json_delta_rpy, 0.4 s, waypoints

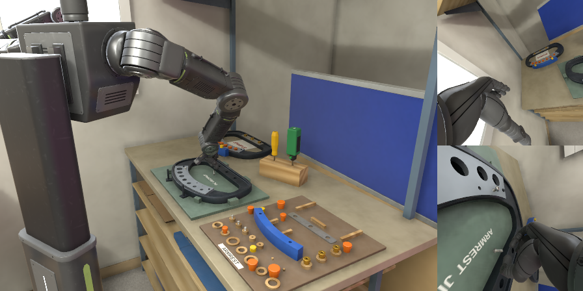R 566 -70 45, 42 -24 -88, 50 87 0, 8, tips 14 25 91, 15 55 91, 5 37 63, -8 34 55, -18 33 50. L 383 402 488, 0 0 -100, -100 0 0, 81, tips 13 10 103, 18 -89 104, 3 -90 105, -11 -90 102, -24 -88 86. Base. Camera -530 -805 609, 79 52 -33, 54 -84 -2

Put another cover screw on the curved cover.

{"right": {"position": {"x": 3.0, "y": 0.0, "z": -22.5}, "rotation": {"roll": 0.1, "pitch": 0.0, "yaw": 0.0}, "grip": 0.09, "thumb": {"thumb_x": 0.0, "thumb_y": 0.1, "thumb_z": 0.0}, "index": {"index_x": -0.8, "index_y": -0.4, "index_z": 0.6}, "middle": {"middle_x": -0.1, "middle_y": -0.7, "middle_z": -0.4}, "little": {"little_x": 0.2, "little_y": 0.1, "little_z": 0.0}}, "base": {"forward": -0.1, "left": -0.1, "turn_left": 0.0}}
